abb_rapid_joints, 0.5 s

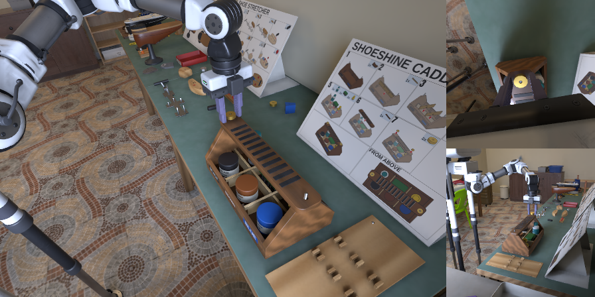R joints -43 111 94 111 72 79 -148, 688 -106 158, 0 0 -100, 99 -13 0, 35. Torso joints 592. Base. Camera 369 -539 514, 41 63 -66, 79 -61 -9
MoveAbsJ [-42.8,111.1,94.2,111.2,71.8,79.0,-148.2], vmax, fine, tool0;
g_MoveTo 35.0;
Set_torso [592.1];
Set_base [0.0,0.0,0.0];

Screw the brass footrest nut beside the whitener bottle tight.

MoveAbsJ [-43.0,109.7,93.2,111.2,72.9,80.3,-134.7], vmax, fine, tool0;
g_MoveTo 0.0;
Set_base [0.1,0.0,0.0];
